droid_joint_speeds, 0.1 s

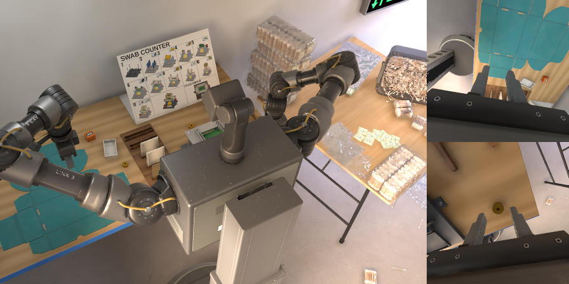R joints 93 64 -123 123 -63 -15 -23, 368 -410 51, 0 0 -100, -21 -98 0, 46. L joints 138 53 -126 127 -78 24 66, 410 370 311, 0 0 -100, 100 -3 0, 32. Torso joints 745. Base. Camera -603 486 1557, 54 -35 -77, -49 -87 5

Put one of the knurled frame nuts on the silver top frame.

[-0.29, -0.11, -0.01, -0.25, 0.22, -0.08, -0.03, 0.59, -0.01, -0.01, 0.00, -0.02, 0.00, 0.00, -0.01, 0.71, 0.000, 0.000, 0.000, 0.00]
